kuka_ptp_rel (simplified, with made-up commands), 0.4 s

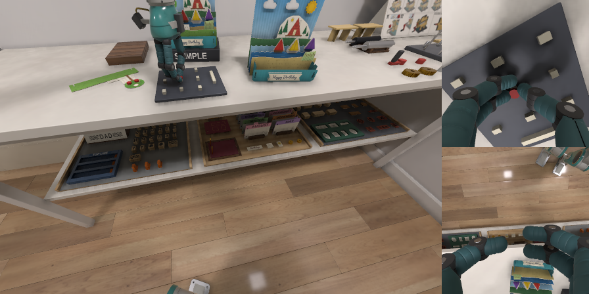R joints 103 72 -70 107 107 -96 -59, 436 -215 275, 0 0 -100, -48 88 0, 17, tips 0 -18 129, 12 16 131, -12 16 131. L joints 75 55 -69 74 83 -79 -145, 554 278 27, 0 0 -100, 100 -1 0, 4, tips 0 11 145, 12 -6 145, -12 -13 146. Torso joints 472. Base. Head 18 50. Camera 181 24 218, 61 20 -77, 31 -95 0

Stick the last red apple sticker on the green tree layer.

L: PTP_REL {A1 0.12, A2 0.13, A3 0.09, A4 0.18, A5 0.08, A6 -0.20, A7 0.07}
L: GRIP(0.0)
